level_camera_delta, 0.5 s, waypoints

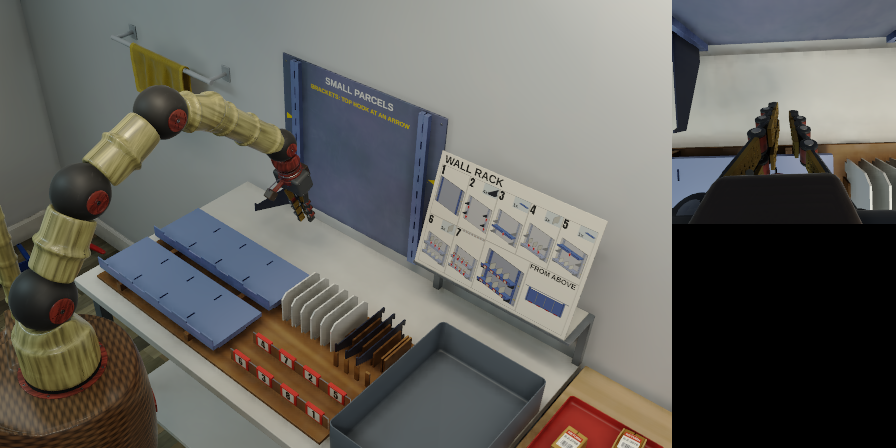R -71 1264 1728, 21 94 26, 75 1 -66, 14. Camera 1425, 0 60 80, 100 -1 0

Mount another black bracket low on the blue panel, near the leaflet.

R587501331500501499500
